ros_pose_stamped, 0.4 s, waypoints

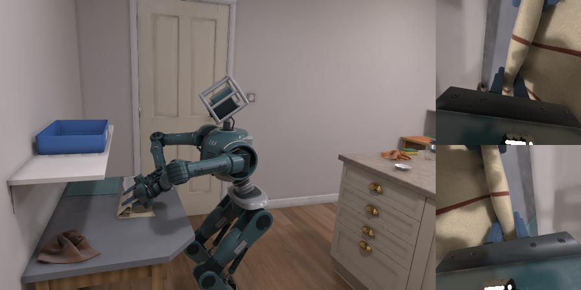R 524 -81 792, 86 6 -50, 50 -3 86, 24. L 534 36 793, 86 -13 -49, -49 3 -87, 19. Base. Camera 565 1397 1426, -32 -92 -24, -95 32 4
right_pose: {position: {x: 0.5241, y: -0.0811, z: 0.7916}, orientation: {x: 0.613, y: 0.612, z: 0.376, w: 0.330}}
right_gripper: {position: 0.0236}
left_pose: {position: {x: 0.5340, y: 0.0362, z: 0.7928}, orientation: {x: -0.578, y: 0.642, z: -0.390, w: 0.318}}
left_gripper: {position: 0.0187}
base: {forward: 0.0000, left: 0.0000, turn_left: 0.000}

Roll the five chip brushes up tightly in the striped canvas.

right_pose: {position: {x: 0.5159, y: -0.0804, z: 0.8016}, orientation: {x: 0.625, y: 0.621, z: 0.358, w: 0.309}}
right_gripper: {position: 0.0604}
left_pose: {position: {x: 0.5349, y: 0.0370, z: 0.7936}, orientation: {x: -0.581, y: 0.642, z: -0.389, w: 0.315}}
left_gripper: {position: 0.0167}
base: {forward: 0.0005, left: -0.0005, turn_left: 0.000}
